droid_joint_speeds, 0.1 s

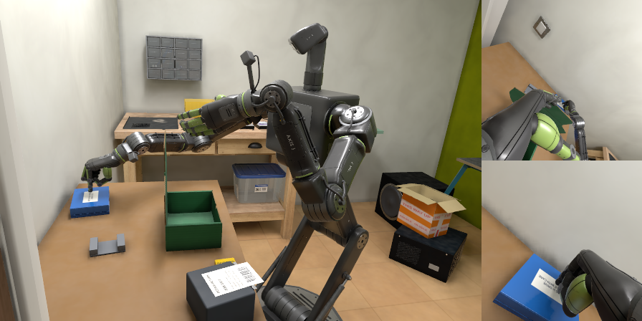R joints 49 32 -37 70 15 -52 40, 706 -332 63, 33 -8 -94, 91 -23 34, 0, tips 21 44 80, 17 48 125, 6 44 75, -10 40 66, -22 39 60. L joints 56 21 -13 111 71 -85 99, 496 47 392, -7 -99 -14, -91 1 41, 96, tips 15 12 123, 21 -106 124, 4 -106 125, -13 -107 122, -28 -104 102. Torso joints 446. Base. Camera 928 815 547, -57 -76 -32, -81 58 5

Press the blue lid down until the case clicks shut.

[-0.32, 0.12, 0.05, 0.48, -0.14, -0.17, 0.22, 1.00, 0.000, 0.000, 0.000, 0.000, 0.000, 0.000, 0.000, 0.000, 0.000, 0.000, 0.000, 0.000, 0.000, 0.000, 0.000, 0.00, 0.00, 0.00, -0.02, 0.00, 0.01, -0.02, 0.00, 0.000, 0.000, 0.000, 0.000, 0.000, 0.000, 0.000, 0.000, 0.000, 0.000, 0.000, 0.000, 0.000, 0.000, 0.000, 0.000, 0.000, 0.000, 0.00]
